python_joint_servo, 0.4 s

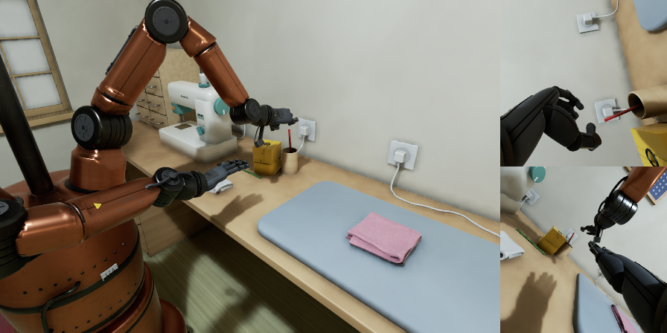R joints -6 96 59 97 -146 14 60, 267 387 108, -11 55 -83, 3 84 55, 25, tips 47 87 62, 22 120 81, 4 129 85, -15 122 81. L joints 24 21 -39 117 45 -46 -72, 211 694 198, -50 61 -61, -61 -75 -25, 18, tips 14 -18 91, 14 -61 92, 5 -37 62, -8 -34 55. Torso joints 24. Camera 845 -27 523, -67 59 -44, 68 74 -5
right.servo_j([-0.108, 1.684, 1.026, 1.695, -2.548, 0.253, 1.046])
right.gripper.move(0.025)
right.move_thumb(0.047, 0.087, 0.062)
right.move_index(0.022, 0.120, 0.081)
right.move_middle(0.004, 0.129, 0.085)
right.move_ring(-0.015, 0.122, 0.081)
left.servo_j([0.416, 0.371, -0.682, 2.035, 0.784, -0.794, -1.258])
left.gripper.move(0.018)
left.move_thumb(0.014, -0.018, 0.091)
left.move_index(0.014, -0.061, 0.092)
left.move_middle(0.005, -0.037, 0.062)
left.move_ring(-0.008, -0.034, 0.055)
torso.move(0.024)

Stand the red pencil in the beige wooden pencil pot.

right.gripper.move(0.024)
right.move_thumb(0.048, 0.087, 0.063)
right.move_ring(-0.014, 0.121, 0.082)
left.servo_j([0.405, 0.349, -0.682, 2.031, 0.843, -0.777, -1.266])
left.move_thumb(0.014, -0.017, 0.091)
left.move_index(0.014, -0.062, 0.091)
left.move_middle(0.005, -0.036, 0.062)
